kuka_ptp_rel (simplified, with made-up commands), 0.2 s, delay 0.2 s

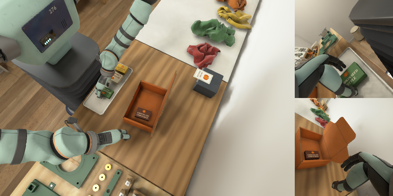R joints 130 70 -146 112 5 5 106, 504 -219 200, 11 10 -99, 73 67 15, 40, tips 13 13 105, 18 65 105, 3 65 105. L joints 102 27 -121 121 21 -24 87, 280 -39 30, 0 0 -100, -4 100 0, 56, tips 13 -4 105, 18 -72 105, 3 -73 105. Torso joints 293. Base. Camera 608 -256 780, -14 36 -92, 87 48 6

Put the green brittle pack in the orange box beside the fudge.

R: GRIP(40.5)
L: PTP_REL {A1 -0.19, A2 -0.04, A3 -0.01, A4 -0.11, A5 -0.07, A6 -0.02, A7 -0.07}
L: GRIP(42.5)
L: SET_thumb({thumb_x -0.5, thumb_y -2.4, thumb_z 0.0})
L: SET_index({index_x 0.0, index_y 3.3, index_z 0.0})
L: SET_middle({middle_x 0.0, middle_y 3.3, middle_z 0.0})
